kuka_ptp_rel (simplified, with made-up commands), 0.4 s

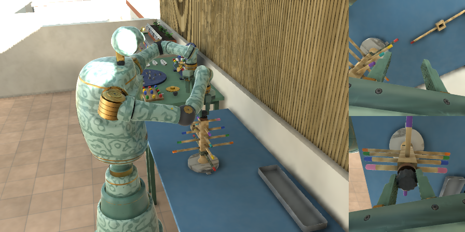R joints 78 -8 -64 77 125 -149 -165, 440 82 312, 1 -2 -100, 84 53 0, 34. L joints 115 70 -100 124 139 -115 64, 374 306 359, -1 0 -100, 48 88 0, 58. Torso joints 365. Base. Camera 381 -1482 1058, -5 90 -44, 100 5 -3

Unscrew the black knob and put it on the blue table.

R: PTP_REL {A1 -0.22, A2 0.67, A3 0.19, A4 1.20, A5 -0.12, A6 0.02, A7 -0.10}
R: GRIP(49.4)
L: PTP_REL {A1 0.28, A2 -0.26, A3 -0.02, A4 0.40, A5 0.21, A6 -0.10, A7 0.69}
SET_base({forward 0.1, left 0.2, turn_left 0.06})
